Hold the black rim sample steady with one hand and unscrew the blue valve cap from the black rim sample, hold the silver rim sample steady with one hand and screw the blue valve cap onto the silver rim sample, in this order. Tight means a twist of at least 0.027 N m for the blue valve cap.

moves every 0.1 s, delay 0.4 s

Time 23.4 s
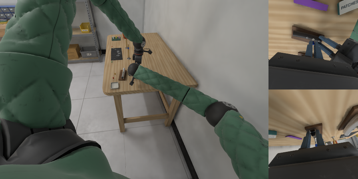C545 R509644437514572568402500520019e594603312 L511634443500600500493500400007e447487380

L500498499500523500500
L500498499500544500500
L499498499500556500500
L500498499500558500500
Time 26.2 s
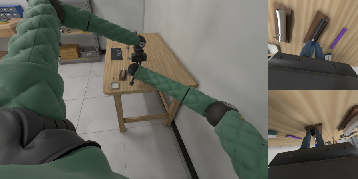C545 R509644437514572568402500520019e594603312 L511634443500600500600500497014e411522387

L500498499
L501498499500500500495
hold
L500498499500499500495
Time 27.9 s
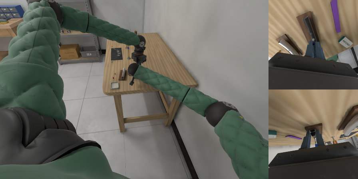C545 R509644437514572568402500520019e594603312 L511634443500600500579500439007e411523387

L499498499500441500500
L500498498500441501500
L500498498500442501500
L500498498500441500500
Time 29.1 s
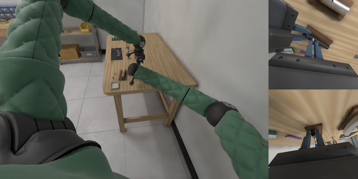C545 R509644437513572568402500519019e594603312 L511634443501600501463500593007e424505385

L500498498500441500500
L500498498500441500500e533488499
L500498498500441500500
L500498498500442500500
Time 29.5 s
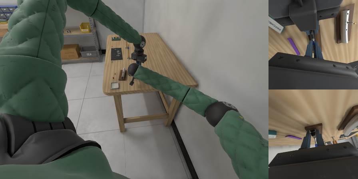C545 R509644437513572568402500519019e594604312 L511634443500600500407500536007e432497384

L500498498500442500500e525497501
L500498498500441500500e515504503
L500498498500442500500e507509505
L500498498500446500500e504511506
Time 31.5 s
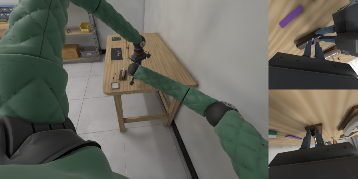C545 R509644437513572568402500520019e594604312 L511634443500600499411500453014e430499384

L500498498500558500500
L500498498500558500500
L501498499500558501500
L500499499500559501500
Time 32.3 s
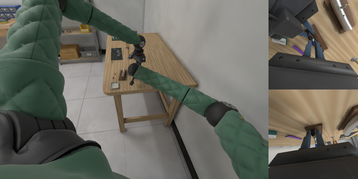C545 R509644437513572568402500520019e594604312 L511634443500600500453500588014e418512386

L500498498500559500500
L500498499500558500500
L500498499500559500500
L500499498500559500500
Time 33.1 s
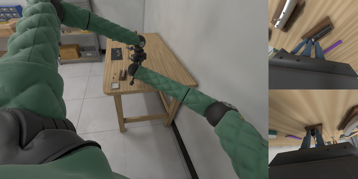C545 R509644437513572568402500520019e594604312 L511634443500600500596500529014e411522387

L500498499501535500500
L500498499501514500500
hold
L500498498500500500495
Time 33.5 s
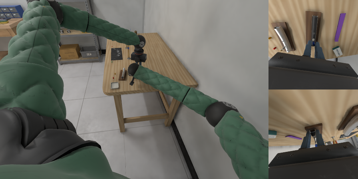C545 R509644437513572568402500520019e594604312 L511634443500600499590500457014e410524387

hold
L500498499500500500497
L500498499
L500498499500500500497
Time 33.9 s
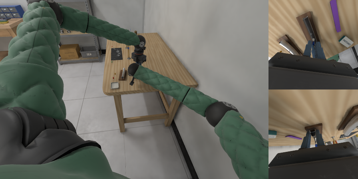C545 R509644437513572568402500520019e594604312 L511634443500600500572500431014e410525387

hold
hold
L500498499500477500500e514492503
L500498499500454500500
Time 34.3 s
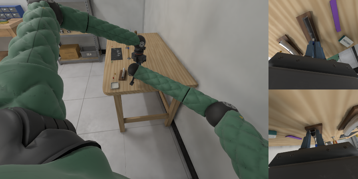C545 R509644437513572568402500519019e594604312 L511634443500600500572500431007e410525387

L500498499500441500500
L500498499500440500500
L500498499500441501500
L500498499500440501500
L500498499500440501500
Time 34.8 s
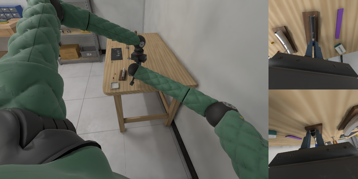C545 R509644437513572568402500519019e594604312 L511634443501600500597499475007e412520387

L499498499501441500500
L499498499501442500500
L499498499500442500500
L499498499500441501500
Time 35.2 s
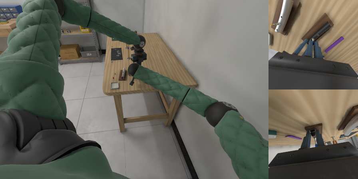C545 R509644437513572568402500519019e594604312 L511634443500600499588500547007e415516387

L499498498500440501500
L499498498500441500500
L499498498500442500500
L499498498500442500500
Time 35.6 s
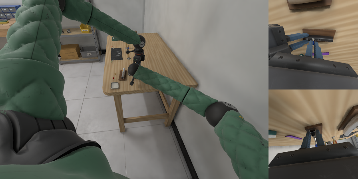C545 R509644437513572568402500519019e594604312 L511634443501600500525500597007e418511386

L499498498499442501500
L500498498499440500500e528488501
L500498498500441500500
L500498497500442501500
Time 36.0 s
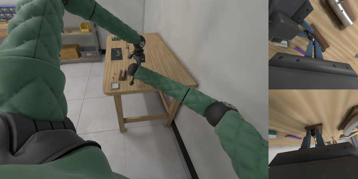C545 R509644437513572568402500519019e594604312 L511634443501600500445500584007e423505385

L500498497500441501500
R501501499 L500498498500442500500e534489499
L500498498500441500500
L500498498500442500500e527496500
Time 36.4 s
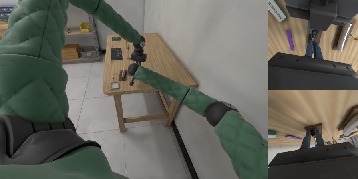C545 R509644437513572568402500519019e594604312 L511634443500600500400500504007e434495383

L500498498500442500500e515504503
L500498498500441500500e506509505
L500498498500446500500e504511506
Re495499502 L500498498500465500500
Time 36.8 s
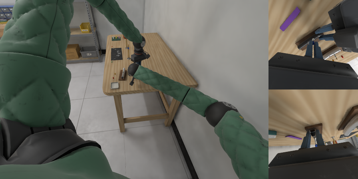C545 R509644437513572568402500519019e594604312 L511634443500600500422500437007e443489381

L500498498500486500507
hold
hold
hold
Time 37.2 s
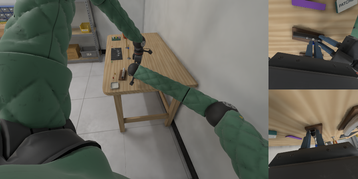C545 R509644437513572568402500520019e594603313 L511633443500600500493500400007e446486380

L501498499500504500500
L501498499500523500500
L500499499500545500500
L499499499500556500500
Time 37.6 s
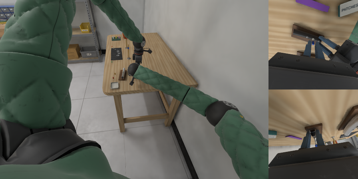C545 R508644437513572568402500520019e594603313 L511633443500600500495500400014e447486380

L500498499500558500500
L501497499500558500500e480528510
L501498498500558500500
L501498498500558500500
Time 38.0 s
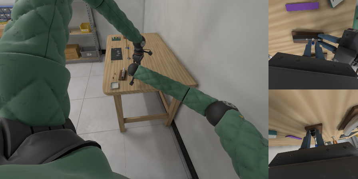C545 R508644437514572568402500520019e594603313 L511634443500600500455500411014e441490381

L500499499500558500500
L499499499500560500500
L500498499501559500500
L500498498501558500500
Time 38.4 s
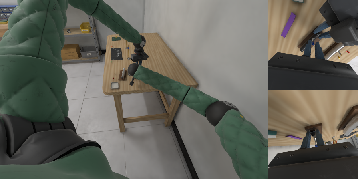C545 R509644437513572568402500520019e594603313 L511633443500600500402500482014e428501384

L501498498500557500500
L500498498500558500500
L500499499500558500500
L500498499500559500500
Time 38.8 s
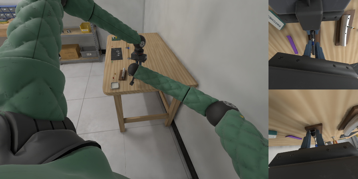C545 R509644437514572568402500520019e594603313 L511633443500600500422500562014e420509386

L500498499500558501500
L500498499501558500500
L501498499501559500500
L500499498500559500500
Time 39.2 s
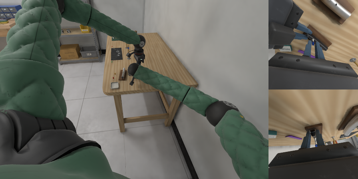C545 R509644437514572568402500520019e594603313 L511633443500600500483500599014e416513386

L500498498500558500500
L500498499500558500500
L500498498500559500500
L500499498500559500500
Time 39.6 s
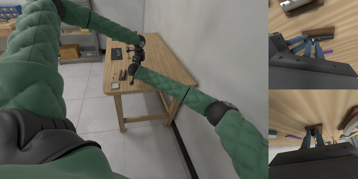C545 R509644437514572568402500520019e594603313 L511633443500600500569500572014e413519387

L500498499501558500500
L500498499501558500500
L500498498500555500500
L501498498500535500500
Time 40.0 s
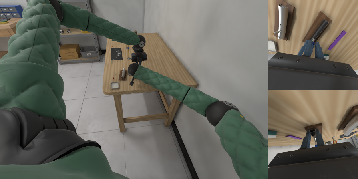C545 R509644437514572568402500520019e594603313 L511633443500600499600500497014e411522387

L501498499500514500500
hold
L500498499500500500495
hold
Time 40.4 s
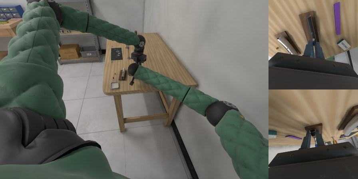C545 R509644437514572568402500520019e594603313 L511633443500600500574500433014e410524387

L500498499500500500495
L500498499500499500496
hold
L500498499501500500497
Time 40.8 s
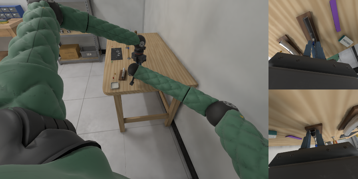C545 R509644437514572568402500520019e594603313 L511633443500600500572500431011e410524387

hold
hold
hold
hold
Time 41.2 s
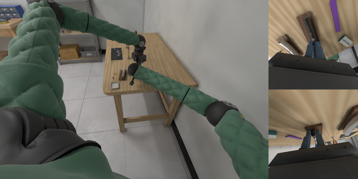C545 R509644437513572568402500520019e594603313 L511633443500600500572499431007e410524387

L500498499500477500500e514492503
L500498499500454500500
L500498499500442500500
L500498499500441500500
L500498499500442500500
L500498499500442501500
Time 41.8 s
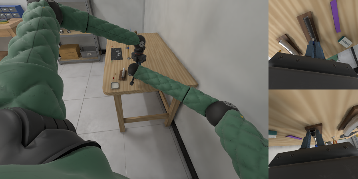C545 R509644437514572568402500520019e594603313 L511633443501600500579499439007e411523387

L499498499500441501500
L499498499500442500500
L499498499500441500500
L499498499500441501500
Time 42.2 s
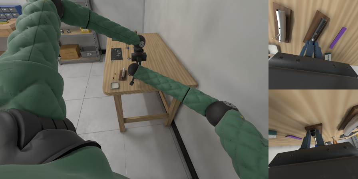C545 R509644437513572568402500520019e594603313 L511633443501600500599499517007e414517387

L499498499500442501500
L500498498500442501500
L499498498500440500500
L499498498500441500500
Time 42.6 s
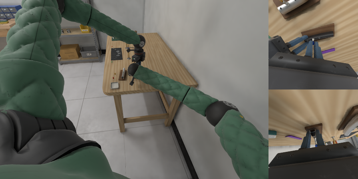C545 R509644437513572568402500519019e594603313 L511633443501600500544500590007e418511386

L499498498500442500500
L500498498500441501500
L500498498500441501500
L500498498500440501500e529489501
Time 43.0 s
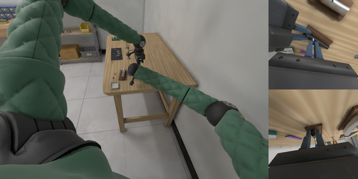C545 R509644437513572568402500519019e594603313 L511633443501600500464500593007e423505385

L500498498500442500500e530488500
L500498498500442500500
L500498498500441500500e533489499
L500498498500441500500
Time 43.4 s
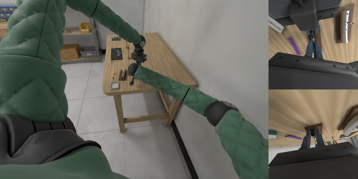C545 R509644437513572568402500519019e594603313 L511633443500600500411500545007e429499384

L500498498500441500500e529494500
L500498498500441500500e518502503
L500498498500441500500e508508505
L500498498500446500500e504511506
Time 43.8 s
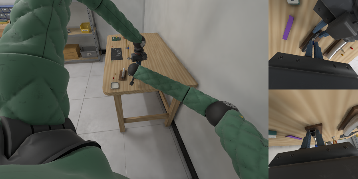C545 R509644437513572568402500519019e594603313 L511633443500600500407500464007e439491382

L500498498500465500500
L500498498500485500507
hold
hold
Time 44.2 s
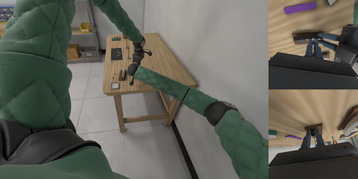C545 R508644437513572568402500520019e594603313 L511633443500600500473500404007e446487380

hold
L500498499500504500500
L500498499500523500500
L500499499500544501500
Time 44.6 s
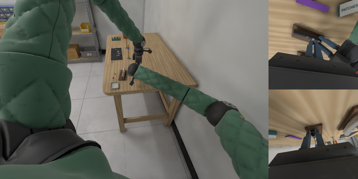C545 R508644437513572568402500520019e594603313 L511633443500600500495500400010e446486380

L500499499500556500500
L500498499500558500500
L500498499500559500500
L501498498500558500500e483528509
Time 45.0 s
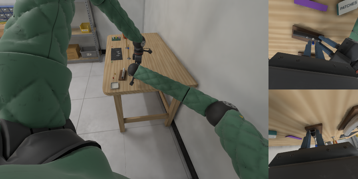C545 R508644437513572568402500520019e594603313 L511633443500600500474500403014e441490381

L501498499500559500500
L501498499500560500500
L500499499500558500500
L500498498500559500500
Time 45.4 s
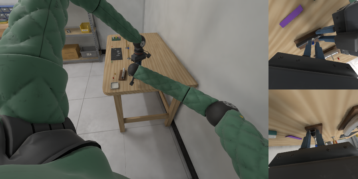C545 R509644437513572568402500520019e594603313 L511633443500600500417500444014e432497383

L500498498501559500500
L500498498500558500500
L500498499500559500500
L500499499500558500500
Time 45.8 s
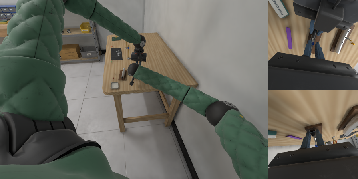C545 R509644437513572568402500520019e594603313 L511633443500600500403500525014e423505385

L501498499500558500500
L500498498500558500500
L500498498501557500500
L500499499501558500500
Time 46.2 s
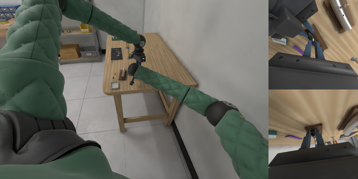C545 R509644437513572568402500520019e594603313 L511633443500600500454500589014e418512386

L500499499500558500500
L500499499500560500500
L501497499500560500500
L501498498500559500500
